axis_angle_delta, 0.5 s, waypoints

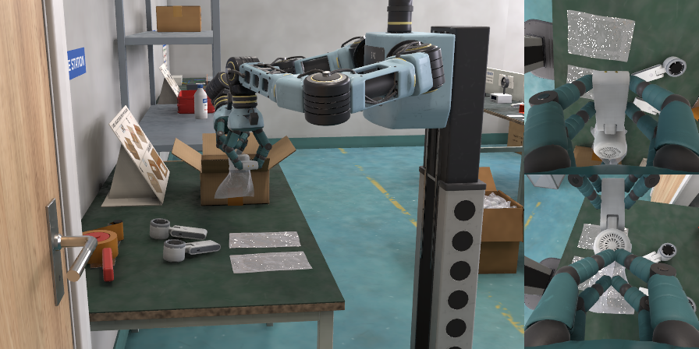R 477 -9 991, -15 74 -66, 98 19 0, 0, tips 19 -3 130, 19 10 131, -19 6 132, -19 -7 133. L 454 127 986, -2 8 -100, 98 18 -1, 30, tips 18 22 131, 19 -24 131, -19 -24 131, -19 22 130. Base. Camera 540 1588 1328, -8 -97 -25, -100 8 -1

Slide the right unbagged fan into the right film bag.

right position: 0.0 -0.1 0.0; rotation: 0.91 0.37 0.19 0.4; thumb: 0.0 1.2 -0.6; index: 0.0 -2.1 -1.1; middle: 0.0 -2.3 -1.2; ring: 0.0 2.4 -1.4
left position: 0.5 -2.9 1.8; rotation: 0.99 0.16 0.02 18.0; gripper: 1.5; thumb: 0.0 -2.9 -1.3; index: 0.1 4.8 -3.4; middle: 0.1 4.7 -3.0; ring: 0.1 -4.4 -2.9
base: 0.0 0.0 0.0
